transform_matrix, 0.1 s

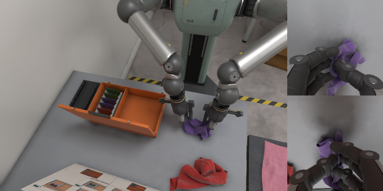R 609 21 78, 2 28 -96, -100 1 -2, 0, tips 0 -4 143, 23 1 144, 0 12 148, -23 0 144. L 606 131 78, -1 -6 -100, 100 0 -1, 0, tips 0 5 142, 23 -3 144, 0 -12 147, -23 -4 144. Base. Camera 1040 26 896, -51 -23 -83, -29 95 -9
right matrix: -0.002 -1.000 0.016 0.609 -0.959 0.007 0.283 0.021 -0.283 -0.015 -0.959 0.078; gripper: 0.000; thumb: 0.000 -0.004 0.143; index: 0.023 0.001 0.144; middle: 0.000 0.012 0.148; ring: -0.023 0.000 0.144
left matrix: 0.002 1.000 -0.005 0.606 0.998 -0.002 -0.055 0.131 -0.055 -0.005 -0.998 0.078; gripper: 0.000; thumb: 0.000 0.005 0.142; index: 0.023 -0.003 0.144; middle: 0.000 -0.012 0.147; ring: -0.023 -0.004 0.144
base: 0.000 0.000 0.000

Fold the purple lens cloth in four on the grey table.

right matrix: -0.003 -1.000 0.011 0.593 -0.962 0.006 0.273 0.021 -0.273 -0.010 -0.962 0.067; thumb: 0.000 0.005 0.139; middle: 0.000 0.001 0.144; ring: -0.023 0.001 0.144
left matrix: 0.001 1.000 -0.007 0.591 0.998 -0.002 -0.056 0.131 -0.056 -0.007 -0.998 0.067; thumb: 0.000 0.000 0.140; index: 0.023 -0.004 0.144; middle: 0.000 -0.004 0.144
